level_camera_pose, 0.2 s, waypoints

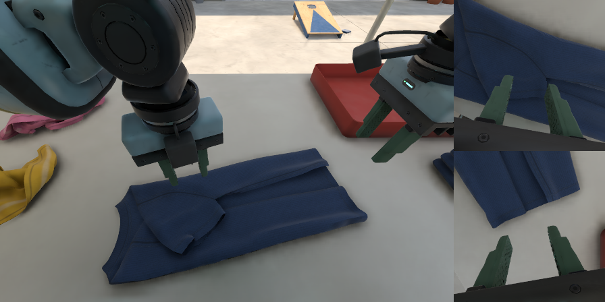R 245 222 203, 1 100 1, -2 -1 100, 44. L -65 254 166, 0 100 -1, 93 0 36, 40. Base. Head 0 50. Camera 363, 0 77 64, 100 0 0
R561555301501600501498499600044 L484564291500600499593500536040 B500500500 E500500

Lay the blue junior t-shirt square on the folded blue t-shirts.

R561556301 L484563293500600499594500535040
